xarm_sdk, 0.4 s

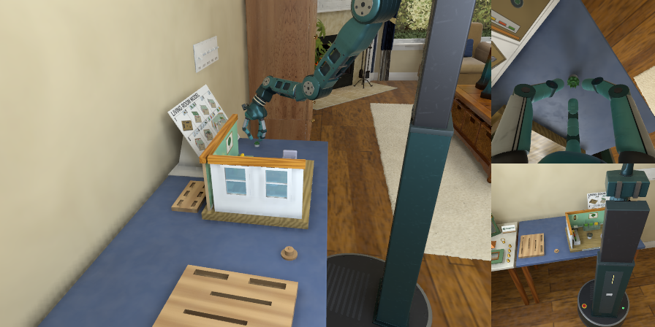R 553 -182 48, 0 0 -100, -85 -52 0, 34, tips 0 -26 153, 22 13 152, -22 13 152. Base. Camera -61 1133 631, 41 -80 -44, -90 -44 -5
arm.set_servo_cartesian([553.1, -182.2, 48.5, 179.9, 0.0, -58.5])
arm.set_gripper_position(198)
arm.move_thumb(0.0, -25.9, 152.6)
arm.move_index(21.9, 12.6, 152.4)
arm.move_middle(-21.9, 12.6, 152.2)
base.move(0.0, 0.0, 0.0)

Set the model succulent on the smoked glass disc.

arm.set_servo_cartesian([554.1, -182.3, 23.6, 180.0, 0.0, -58.5])
arm.set_gripper_position(200)
arm.move_thumb(0.0, -26.1, 152.7)
arm.move_index(22.1, 13.0, 152.5)
arm.move_middle(-21.9, 13.3, 152.3)
base.move(0.2, 0.0, 0.0)
